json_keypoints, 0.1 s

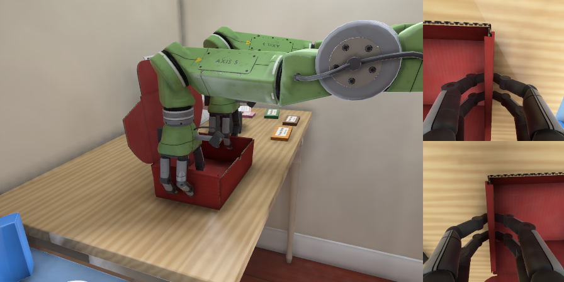R 657 -111 56, 0 -1 -100, 2 100 -1, 2, tips 19 -12 145, 18 6 146, -18 7 145, -18 -12 147. L 664 117 34, 0 1 -100, 0 100 1, 3, tips 18 3 142, 18 -16 142, -18 -16 142, -18 3 143. Base. Camera 378 621 357, 37 -86 -35, -92 -39 -3
{"right": {"points": [657.5, -110.5, 175.9, 656.8, -122.4, 56.0, 657.3, -99.9, 55.9], "thumb": [18.7, -12.1, 145.4], "index": [18.4, 6.4, 145.6], "middle": [-18.4, 6.7, 145.5], "ring": [-18.4, -11.7, 146.9]}, "left": {"points": [664.9, 116.5, 154.0, 664.5, 128.5, 34.1, 664.4, 105.9, 34.0], "thumb": [18.4, 3.0, 142.2], "index": [18.4, -15.6, 142.4], "middle": [-18.4, -15.9, 142.2], "ring": [-18.4, 2.6, 142.6]}, "base": [0.0, 0.0, 0.000]}

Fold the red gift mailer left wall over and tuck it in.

{"right": {"points": [657.5, -108.7, 175.6, 656.5, -118.7, 55.7, 657.0, -98.7, 55.6], "thumb": [18.8, 11.9, 132.4], "index": [18.4, -26.6, 123.6], "middle": [-18.4, -29.3, 120.5], "ring": [-18.4, 26.3, 122.9]}, "left": {"points": [665.3, 114.6, 151.0, 665.1, 125.1, 31.1, 665.0, 105.1, 31.0], "thumb": [18.4, -14.0, 131.2], "index": [18.4, 8.4, 130.4], "middle": [-18.4, 8.1, 131.2], "ring": [-18.4, -25.4, 122.6]}, "base": [0.1, 0.0, 0.000]}
